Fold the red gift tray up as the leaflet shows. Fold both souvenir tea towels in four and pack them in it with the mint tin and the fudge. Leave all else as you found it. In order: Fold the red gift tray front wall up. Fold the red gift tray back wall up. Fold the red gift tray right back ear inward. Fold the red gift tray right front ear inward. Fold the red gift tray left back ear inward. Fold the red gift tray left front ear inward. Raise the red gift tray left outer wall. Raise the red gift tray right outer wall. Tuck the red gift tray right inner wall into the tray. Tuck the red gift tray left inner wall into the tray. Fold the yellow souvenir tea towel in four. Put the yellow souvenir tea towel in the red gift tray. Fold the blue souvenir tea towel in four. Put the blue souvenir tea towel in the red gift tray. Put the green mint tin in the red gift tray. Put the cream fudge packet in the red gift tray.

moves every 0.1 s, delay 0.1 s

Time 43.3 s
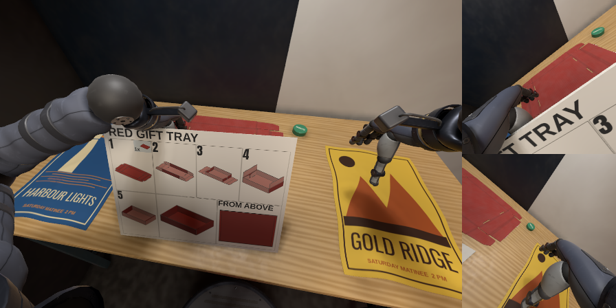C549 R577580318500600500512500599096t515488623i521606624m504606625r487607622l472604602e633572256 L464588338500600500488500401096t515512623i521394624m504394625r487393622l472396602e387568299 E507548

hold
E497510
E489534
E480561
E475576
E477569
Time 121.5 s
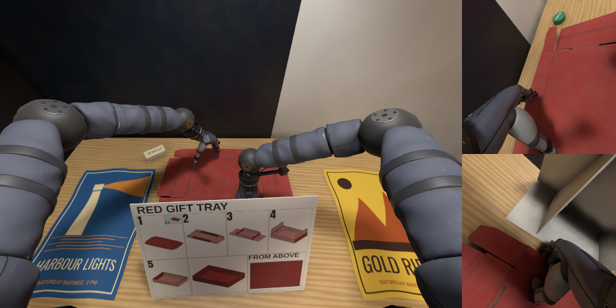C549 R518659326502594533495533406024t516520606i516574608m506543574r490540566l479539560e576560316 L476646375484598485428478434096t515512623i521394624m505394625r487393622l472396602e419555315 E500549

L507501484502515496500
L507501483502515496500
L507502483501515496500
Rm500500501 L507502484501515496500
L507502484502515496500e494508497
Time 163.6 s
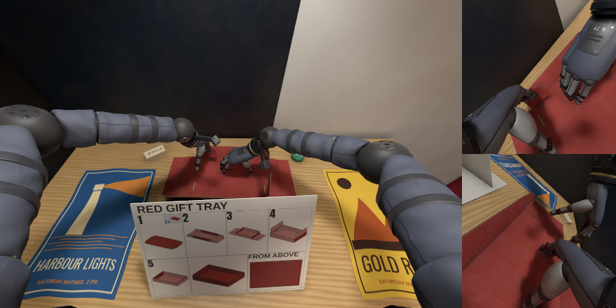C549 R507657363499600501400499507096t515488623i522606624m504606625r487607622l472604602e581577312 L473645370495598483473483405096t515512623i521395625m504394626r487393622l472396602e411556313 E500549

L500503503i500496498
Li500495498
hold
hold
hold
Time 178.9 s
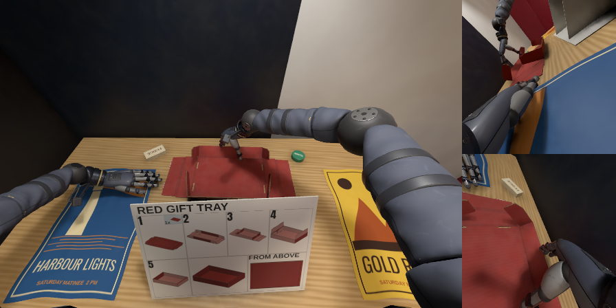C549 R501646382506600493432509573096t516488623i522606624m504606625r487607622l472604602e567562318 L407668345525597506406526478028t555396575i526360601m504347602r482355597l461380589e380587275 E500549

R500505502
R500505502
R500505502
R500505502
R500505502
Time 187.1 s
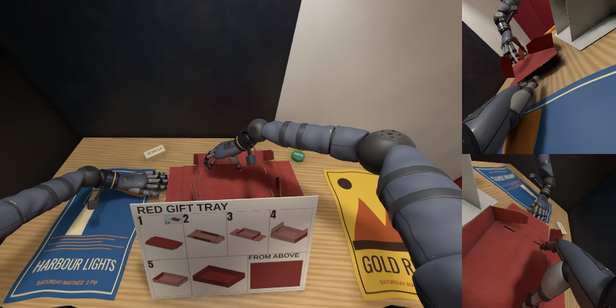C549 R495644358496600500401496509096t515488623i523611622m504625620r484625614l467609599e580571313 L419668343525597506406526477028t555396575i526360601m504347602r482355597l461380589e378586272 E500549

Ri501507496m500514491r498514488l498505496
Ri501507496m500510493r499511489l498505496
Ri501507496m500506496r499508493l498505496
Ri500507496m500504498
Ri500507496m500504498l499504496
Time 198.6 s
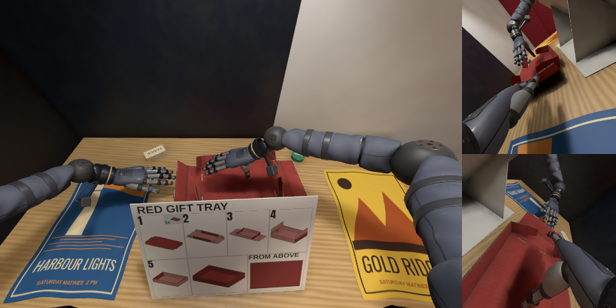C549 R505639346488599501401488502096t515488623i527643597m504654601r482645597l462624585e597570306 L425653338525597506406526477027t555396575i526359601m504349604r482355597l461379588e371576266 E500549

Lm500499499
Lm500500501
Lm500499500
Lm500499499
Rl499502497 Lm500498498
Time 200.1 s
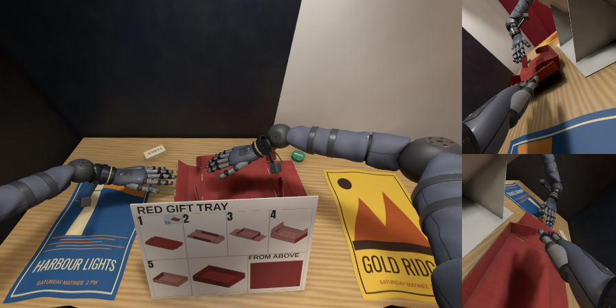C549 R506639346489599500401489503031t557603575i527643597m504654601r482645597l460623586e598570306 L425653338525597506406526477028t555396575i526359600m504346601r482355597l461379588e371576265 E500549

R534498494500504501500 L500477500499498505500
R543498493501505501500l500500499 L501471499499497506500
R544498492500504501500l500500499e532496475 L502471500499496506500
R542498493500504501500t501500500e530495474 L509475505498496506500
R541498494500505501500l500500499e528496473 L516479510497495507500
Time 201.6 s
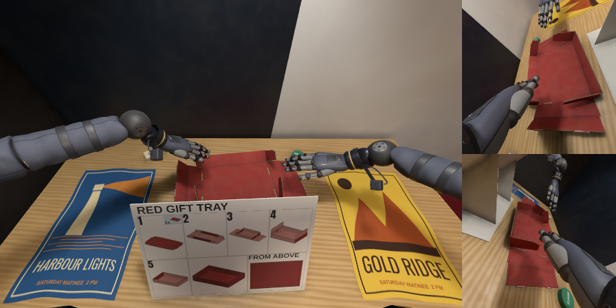C549 R574639341480598506406479526030t556604574i527643597m504654601r482645597l461620588e632567268 L460628348486599491417484447028t555396575i526359600m504346601r482355597l461379588e383563290 E500549

R538512498500504502500 L534501509497492505500
R530522496500503501500 L528510510497494503500
R525526496500503501500 L524515510497494502500
R524527496500503501500 L523515510498494502500e526504516
R524526496501503501500 L523514509499494502500e526502515
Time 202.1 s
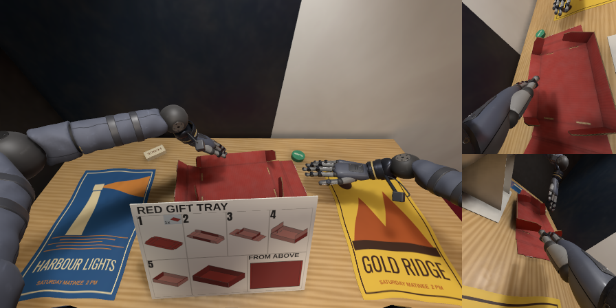C549 R592648340477597508409475533030t556604574i527643597m504654601r482645597l461621588e633570263 L477631353480596482427473437028t555396575i526359600m504346601r482355597l461379588e400565305 E500549

R523526496501503501500 L524513509499494502500
R515527497 L524513509498494502500
R505527499e492521503 L524514509498494502500
R499526501e491523502 L524515510498494502500
R499525499e491521503 L522514509498495502500
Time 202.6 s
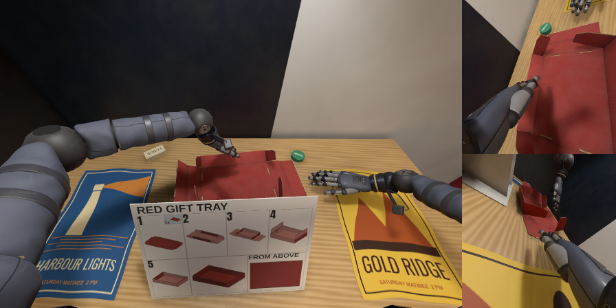C549 R600663338476596510410474535030t556604574i527643597m504654601r482645597l461621588e631578264 L490639358479595476436468431028t555396575i526359600m504346601r482355597l461379588e415567312 E500549

R500515499e494512502 L514508505499497502500
hold
R499499500
hold
hold
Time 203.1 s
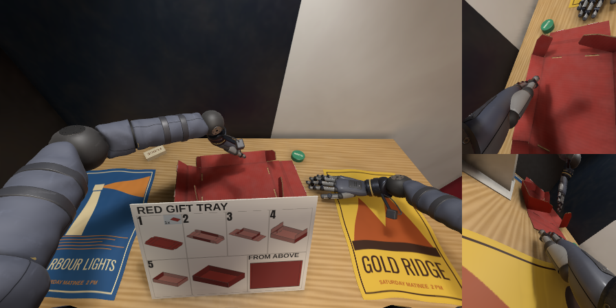C549 R599668338476597510410474535030t556604574i527643597m504654601r482645597l461621588e628584265 L494642360477594474439465429028t555396575i526359600m504346601r482355597l461379588e424569315 E500549

hold
Lt503507502
Lt506508503
Lt525518504
Lt535526502
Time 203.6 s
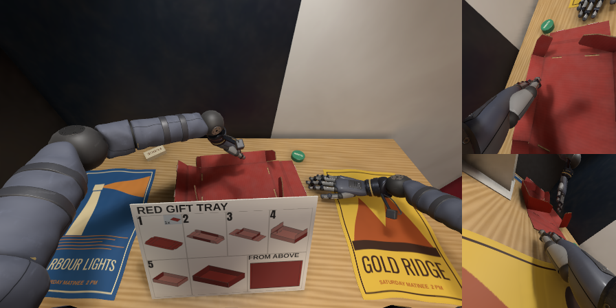C549 R599668338476597510410474535030t556604574i527643597m504654601r482645597l461621588e628584265 L494642360477594474439466429034t559402577i526359600m504346601r482355597l461379588e424569315 E500549

Lt532528502
Lt522529502
Lt513525503
Lt509522503
Lt504519506
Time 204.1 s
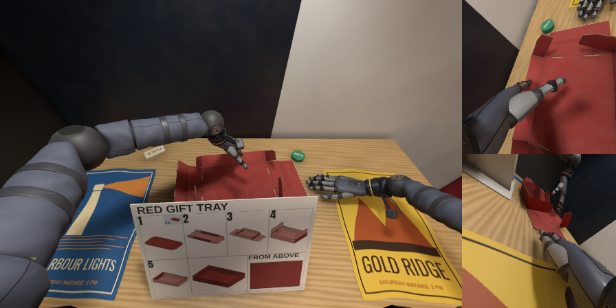C549 R599668338476597510410474535030t556604574i527643597m504654601r482645597l461621588e628584264 L494642360477594474439466429073t599441581i526359600m504346601r482355597l461379588e424569314 E500549

Lt500520509
Lt498523510
Lt497528508
L500501500t495529507
Rl500499500 L500505500t493530505
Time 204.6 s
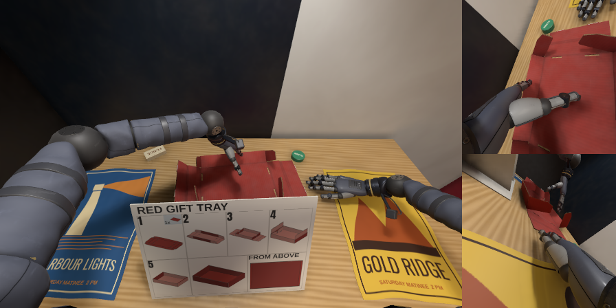C549 R599668338476597510410474535030t556604574i527643597m504654601r482645597l461621588e628584264 L494642360477594474439466429096t599475594i526359600m504346601r482355597l461379588e424569314 E500549

L500510500t491528503
L500513500t488521506
Rl499504495 L500514501t488513507
L499510503t489506507
Rl499504495 L499507504t486504509
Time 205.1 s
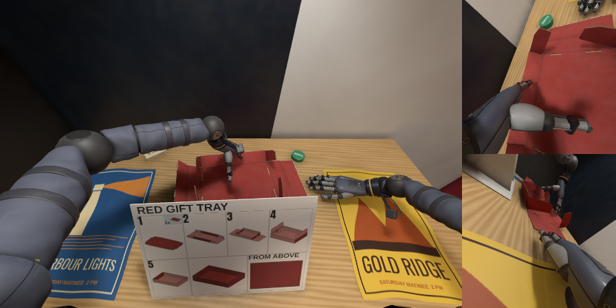C549 R599668338476597510410474535030t556604574i527643597m504654601r482645597l461619590e628584264 L495647361477594474439465429096t583509603i526359600m504346601r482355597l461379588e425572314 E500549

L499507504t484503509
L499507504t483503509m500501501
L499505503t482502508
L500504502t482501507
L500503501t482501506
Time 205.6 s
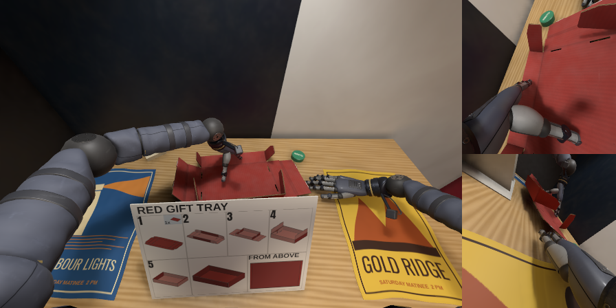C549 R599668338476597510410474535030t556604574i527643597m504654601r482645597l461620588e628584264 L494650363478594474439466429096t559513616i526359600m505346601r482355597l461379588e426574314 E500549

L500503501t482500505
Lt481500504
Lt481499503
L499501500t481499502
Lt483499501
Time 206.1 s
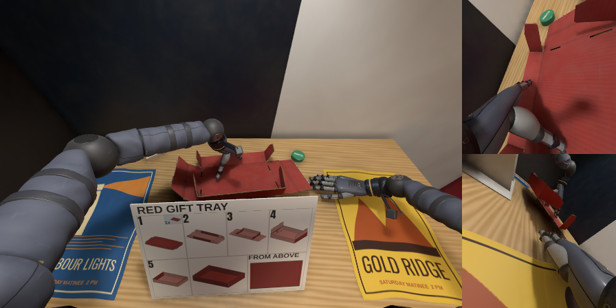C549 R599668338476597510410474535030t556604574i527643597m504654601r482645597l461620588e628584265 L494651363478594474439466429096t529513623i526359600m505346602r482355597l461379588e427575314 E500549

R499500500
R492500500
R485500499e500504495
R482500498
R481500499
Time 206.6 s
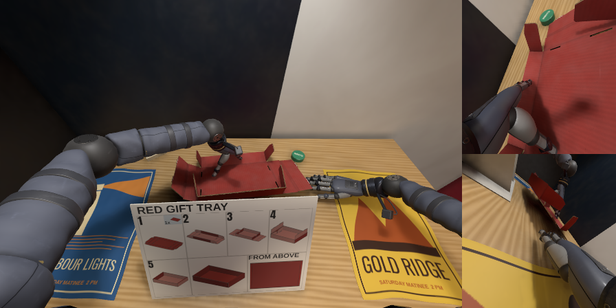C549 R595668338476597510410474535030t556604574i527643597m504654601r482645597l461620588e628585264 L494651363478594474439466429096t515512623i526359600m505346601r482355597l461379588e427575314 E500549

R481500499
R482500499 L500500500
R489500499 L500498499
L500495498
L500494497
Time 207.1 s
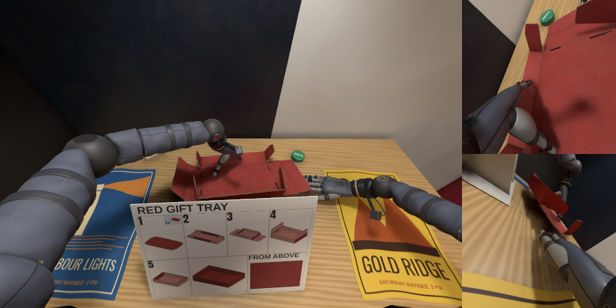C549 R587669337476597510410474535030t556604574i527643597m504654601r482645597l461621588e628585263 L494651363478594474439466429096t515512623i526359600m505346601r482355597l461379588e427575314 E500549

L501493496
Rm500499501 L501493495
L501493495
L500490496
Rm501500500 L499487498501501499500
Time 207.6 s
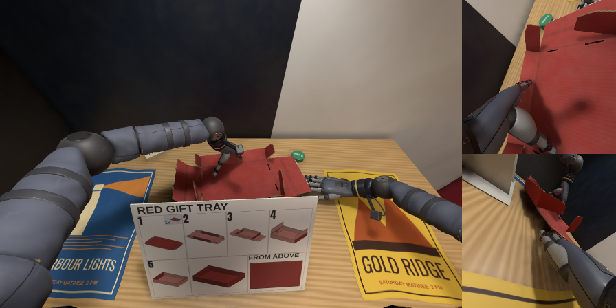C549 R587669337476597510410474535030t556604574i527643597m504653602r482645597l461621588e628585263 L494647360478594474439466429096t515512623i526359600m505347602r482355597l461379588e425573314 E500549

L499485498
L500486497501502499500
Rm500501499 L505492495502505497500
L509500492503509495500e495500499
L512504491503511494500
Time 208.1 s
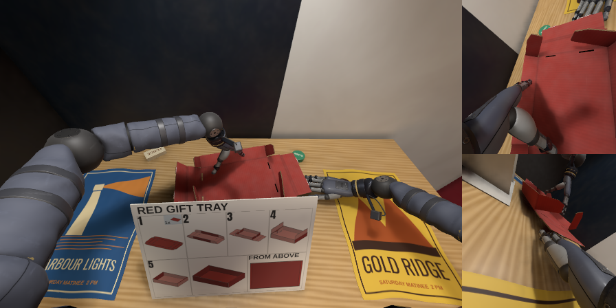C549 R587669338476597510410474535030t556604574i527643597m505653602r482645597l461621588e628585263 L496641359480596478434470431096t515512623i526359600m505347602r482355597l461379588e421570314 E500549

L513503491504511494500
L512503490504511494500
L512504491503511494500
L512504491503511494500
L512504491504511494500
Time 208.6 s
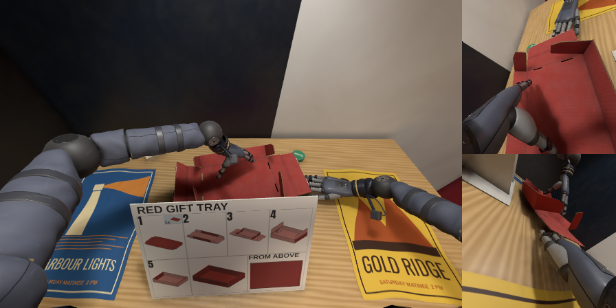C549 R587668338476597510410474535030t556604574i527643597m505654601r482645597l461621588e628585263 L503643354487598488418483446096t515512623i526359600m505347602r482355597l461379588e419573312 E500549

L512504491504511494500
L512504491503511494500
Rl500499500 L513503491503511493500
L512504491504511493500
L512504491504511494500
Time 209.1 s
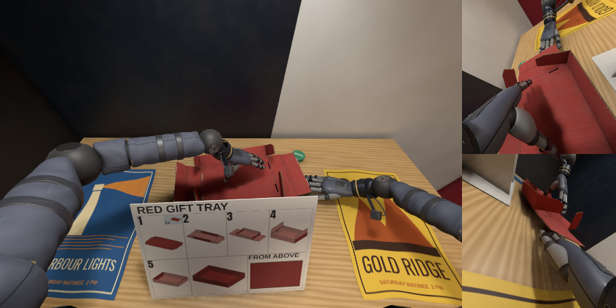C549 R587668338476597510410474535030t556604574i527643597m505654601r482645597l461619590e628585263 L511646349498600498406498465096t515512623i526359600m505347602r482355597l461378587e418579310 E500549

Rl499504495 L511504492503510495500
L507502495502506496500l499499498
L502501498
hold
hold
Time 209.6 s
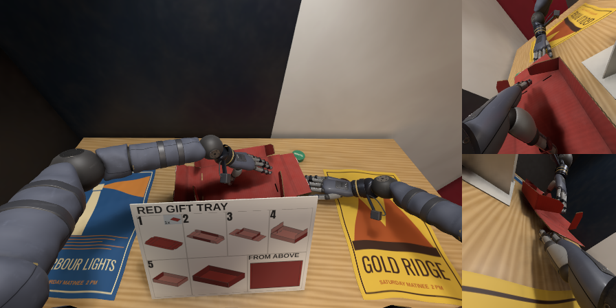C549 R587668338476597510410474535030t556604574i527643597m505654601r482645597l461621588e628585263 L514647347504600501403504475096t515512623i526359600m505347602r482355597l461379588e418581309 E500549

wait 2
Le502491504
Le503482508
L500499500500501500500e504477509
Le506476509
Le506475508
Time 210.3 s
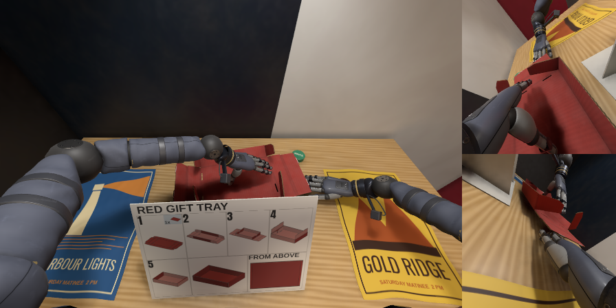C549 R587668337476597510410474535030t556604574i527643597m505654601r482645597l461621588e628585263 L514647347504600501403504475096t515512623i526358600m505347602r482355597l461379588e419575312 E500549

Le505479506
hold
hold
L503503502500501499500
L506506505501502497500
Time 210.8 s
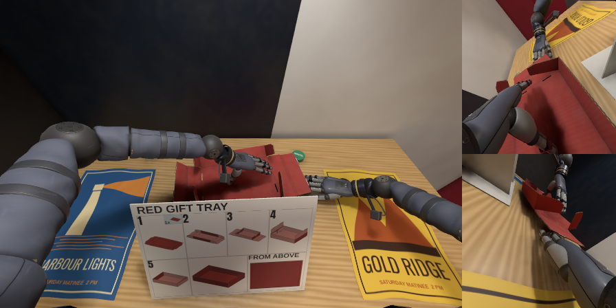C549 R587668338476597510410474535030t556604574i527643597m505654601r482645597l461621588e628585263 L514647347504600501403504475096t515512623i526358599m505347602r482355597l461379588e422568314 E500549

Rl500499500 L508507506501502497500
L508507506501502497500
L508506505501502496500
Rl499504495 L507507505501502496500
L504506503
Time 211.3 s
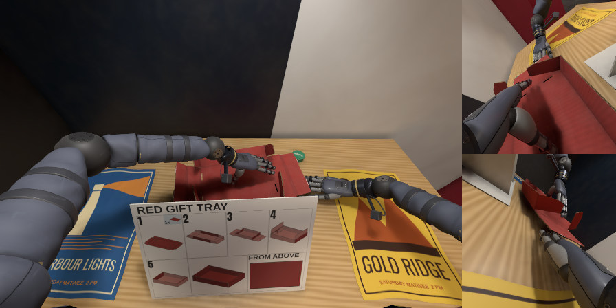C549 R587668337476597510410474535030t556604574i527643597m505654601r482645597l461618591e628585263 L518650350510599502403511479096t515512623i526358599m505347602r482355597l461379588e424576313 E500549

L501506501500501500500
L500506500
L500506500500500500500
L500506500
L500507500t499499500
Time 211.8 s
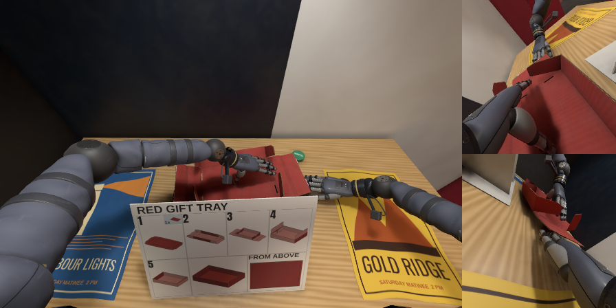C549 R587668338476597510410474535030t556604574i526643597m505654601r482645597l461621588e628585263 L519653351511599502403511481096t515513623i526358599m505347602r482355597l461379588e426578313 E500549

L500506500
L499506500t501499500
L499506500t504501500
L499506500t504503499
Ri501501499 Lt504504499
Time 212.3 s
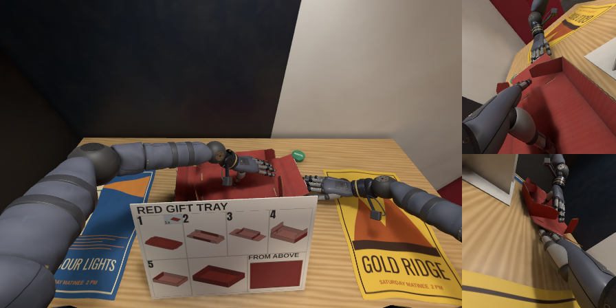C549 R587669338476597510410474535030t556604574i527643597m505654601r482645597l461621588e628585263 L519656351511599502403511480096t516513623i526358599m505347602r482355597l461379588e426580312 E500549

Lt504502499
Lt504501499
Ri500501499 Lt504499500
R499498500 Lt504498501
R500492501 L499503498t504497501
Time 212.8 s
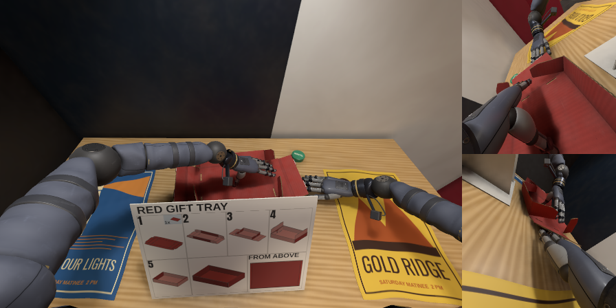C549 R587668338476597510410474535030t556604574i527643597m505654601r482645597l461621588e628585263 L519656351510599502402510481096t519516621i526358599m505347602r482355597l461379588e427580312 E500549

R501487503i499501498 Lt505498501
R499486503 Lt507498501
R497488503 Lt506498501
R497489503i499502498 Lt507497501
R496489503 Lt507497501
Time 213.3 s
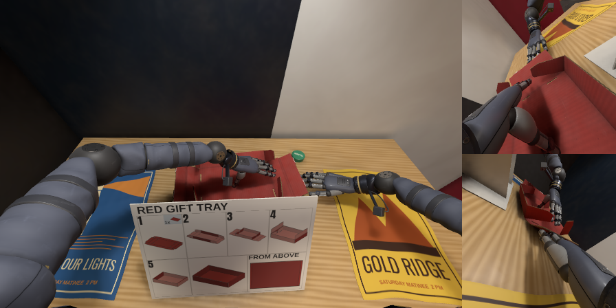C549 R587663339476597510410474535030t556604574i527642598m505654601r482645597l461621588e629582262 L519656351510599502402510481096t521517621i526358599m505347602r482355597l461379587e427580312 E500549

R496489503 Lt506497501
R495490503i500503497l500499500 Lt503497501
R495490503 Lt501496501
R495491503i500503496
R495491503i501503496l499504495
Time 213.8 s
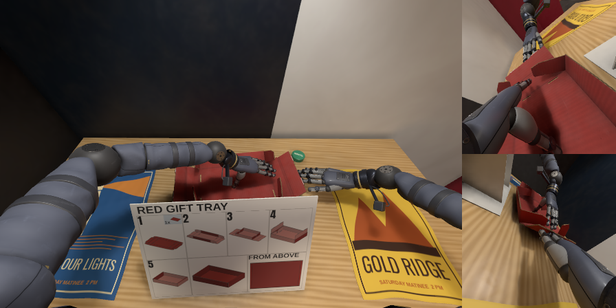C549 R585657340476597510410474535030t556604574i526643598m505654602r482645597l461618591e630580262 L519656351510599502402510481096t523517621i526358599m505347602r482355597l461378587e427580312 E500549

R494492503
R493492503
R493493503
R493493503i500503496
R492493503e501494502
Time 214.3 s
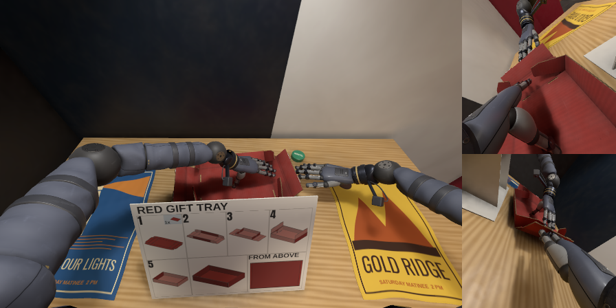C549 R582653342476597510410474535030t556604574i527643597m505654602r482645597l461621588e631579263 L519656351510599502402510481096t523517621i526357598m505347602r482355597l460378587e427580312 E500549

R492493502
R491493503
R489492504
R486492505
R485492505i500502498
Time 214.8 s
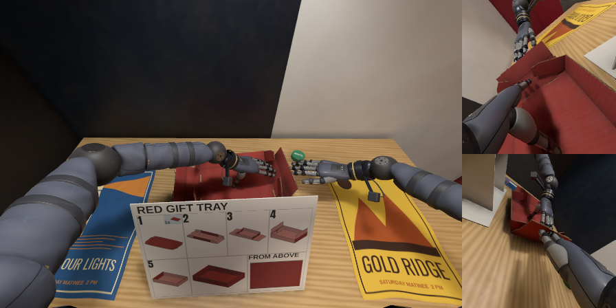C549 R577650343476597510410474535030t556604574i527644596m505654602r482645597l461621588e631577264 L519656351510599502402510481096t523517621i526357598m505347602r482355597l460378587e427580312 E500549

R484493505
R484495504i500501499
R484497503 Lt501497501
R484499502 Lt499498501m499499499
R484502501i500502498
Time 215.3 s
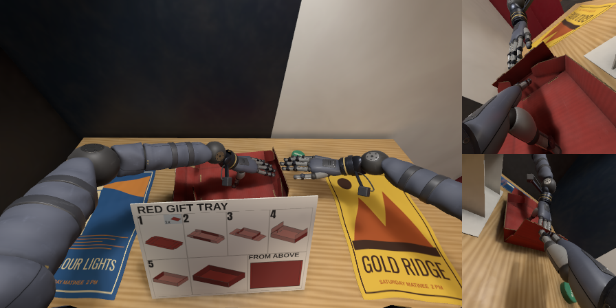C549 R569647346476597510410474535030t556604574i526644597m505654602r482645597l461621588e629578268 L519656351511599503403511481096t523516621i526357598m505348603r482355597l460378587e426580312 E500549

R485504500 Lt498499501m499498498
R487506500i500500501 Lt499499501m500498497
R489507499i500499501
R490508499 L501504500
R490510499i500499501
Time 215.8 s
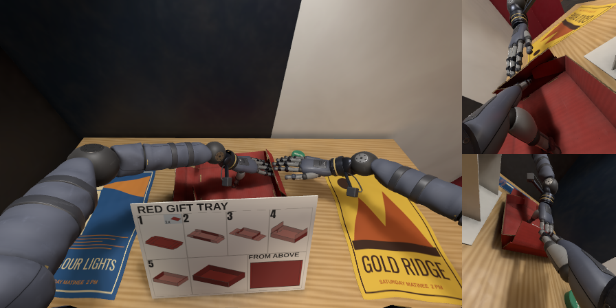C549 R563648346475596510410473536030t556604574i526645596m503653602r482645597l461621588e628579269 L519656351511599502403511480096t522517621i526357598m504348603r482355597l460378587e426580312 E500549

R491510499
R493509499
Ri501499502m503499501 Lt500501500m499498498l500497496
Ll500496495
Ri501497503m504498502l500499500 Lt500502499m498498498
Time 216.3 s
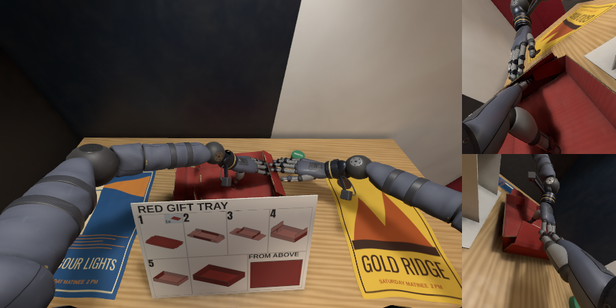C549 R560650346474596511411471536031t556604574i526645595m502655600r482645597l460621588e627581270 L519656352511599503403512479096t522515622i526357598m506348603r482355597l460380589e426580313 E500549

hold
R498505499i502497503
R502500500m504498503l499504495
R507495500m505498503e503489502
R513494501 Ll500497497
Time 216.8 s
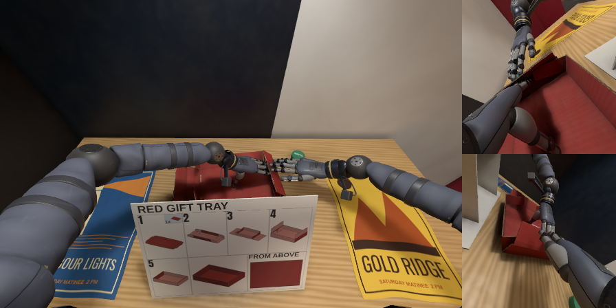C549 R560649346473596511411471536030t556604574i526644596m503653602r482645597l461618591e628581269 L519656351511599503403512480096t522516621i526357598m505348603r482355597l460380589e426580312 E500549

R518497500 Lt500499500
R520499500m503499501 Lt500497501m499499499
R521500500 Lt500499501
R521503500 Lt500499501
R521506500m501498502
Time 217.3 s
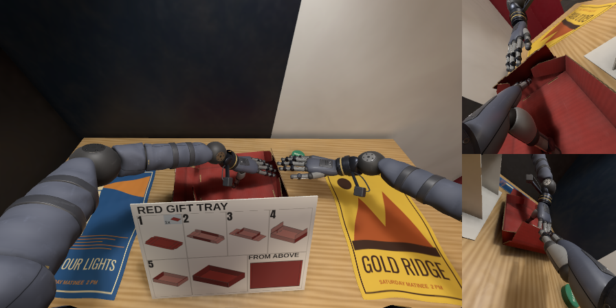C549 R569647346475596510411473536030t556604574i528643598m506654601r482645597l460621588e629578267 L519656351510599502403511480096t522519620i526357598m504346601r482355597l460377586e427580312 E500549

R520508500i499500500
R519509500 Lm500500499
R519511499m501497503
R519514499m501497503
R519516499
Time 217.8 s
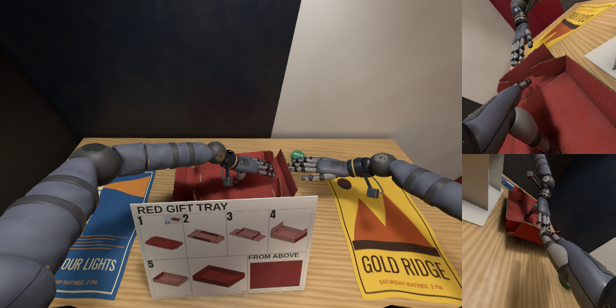C549 R580651346475596510411473536030t556604574i526643597m505654601r482645597l460621588e629579265 L519656351510599502402510480096t522519620i526357598m504347601r482355597l460377586e427580312 E500549

R517516499i501500500m501497504
R511511499
R504506499
Ri502500500m502496504
Rm502497503
